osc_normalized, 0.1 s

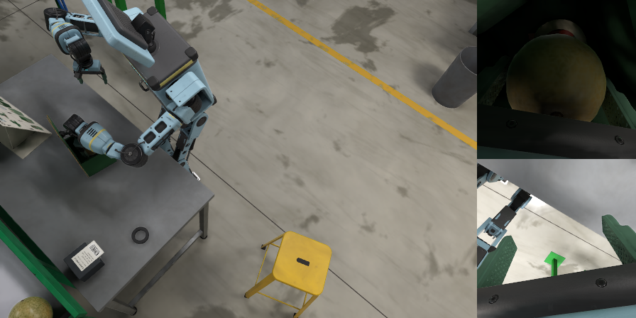R 294 -173 313, 0 0 -100, 82 -57 0, 101. L 470 2 116, -4 -4 -100, -68 -73 6, 100. Base. Camera 527 1043 1647, -35 -31 -88, -78 62 9

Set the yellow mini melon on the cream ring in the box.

[0.000, 0.000, 0.000, 0.000, 0.000, 0.000, -0.84, -0.003, -0.001, -0.091, -0.006, 0.004, 0.001, -0.74, 0.000, 0.000, 0.000]
